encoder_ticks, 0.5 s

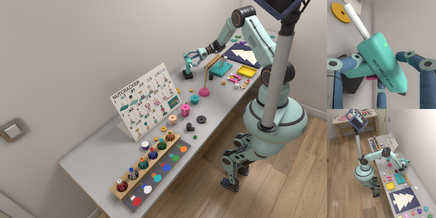R joints 29 48 94 88 72 -86, 589 -78 134, 56 75 -35, 80 -38 47, 61, tips 0 -38 147, 33 20 146, -33 20 146. Torso joints 282. Base. Camera -180 1039 970, 49 -52 -70, -76 -64 -6
2379,2593,3115,3045,2864,1066,61,0,-38,147,33,20,146,-33,20,146,282,0,0,2048

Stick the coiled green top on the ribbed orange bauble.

2355,2482,3154,2987,2872,1206,44,0,-31,145,27,14,145,-26,15,144,283,0,0,2048
